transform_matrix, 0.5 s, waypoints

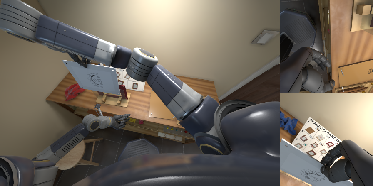R 509 160 1251, -2 2 -100, 91 -42 -3, 0, tips 15 40 124, 24 51 126, 6 52 125, -10 43 56, -22 42 50. L 320 19 930, 16 -96 -22, 4 -22 97, 32, tips 15 -23 124, 24 -70 125, 7 -70 125, -10 -40 66, -21 -39 60. Base. Head -13 57. Camera 101 -12 1555, 52 -12 -84, -22 -97 0
right matrix: 0.417 0.908 -0.025 0.509 0.909 -0.417 0.024 0.160 0.011 -0.032 -0.999 1.251; gripper: 0.000; thumb: 0.015 0.040 0.124; index: 0.024 0.051 0.126; middle: 0.006 0.052 0.125; ring: -0.010 0.043 0.056; little: -0.022 0.042 0.050
left matrix: 0.986 0.040 0.161 0.320 0.166 -0.221 -0.961 0.019 -0.002 0.974 -0.225 0.930; gripper: 0.032; thumb: 0.015 -0.023 0.124; index: 0.024 -0.070 0.125; middle: 0.007 -0.070 0.125; ring: -0.010 -0.040 0.066; little: -0.021 -0.039 0.060
base: 0.000 0.000 0.000
head: -0.227 1.000

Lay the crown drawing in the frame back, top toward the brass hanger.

right matrix: 0.666 0.699 -0.261 0.427 0.746 -0.621 0.241 -0.006 0.006 -0.355 -0.935 1.199; thumb: 0.020 0.075 0.103; index: 0.018 0.031 0.115; middle: 0.004 0.035 0.114; ring: -0.011 0.043 0.055
left matrix: 0.986 0.040 0.161 0.320 0.166 -0.222 -0.961 0.018 -0.002 0.974 -0.226 0.930; index: 0.024 -0.071 0.126
head: -0.225 0.999
